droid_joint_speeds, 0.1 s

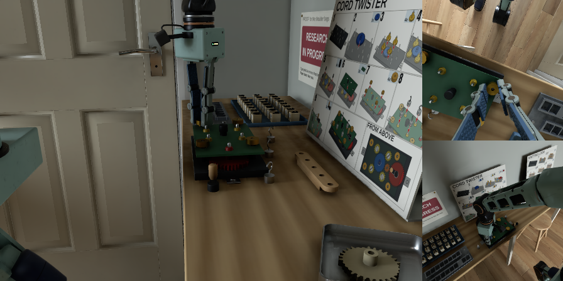R joints -42 21 -20 108 10 53 159, 438 191 67, -1 1 -100, -60 80 1, 22. Torso joints 283. Base. Camera 401 -610 261, 7 95 -30, 100 -8 -2

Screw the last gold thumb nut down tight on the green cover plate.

[0.00, 0.01, 0.00, -0.01, 0.00, 0.02, 0.04, 0.76, 0.000, 0.000, 0.000, 0.00]
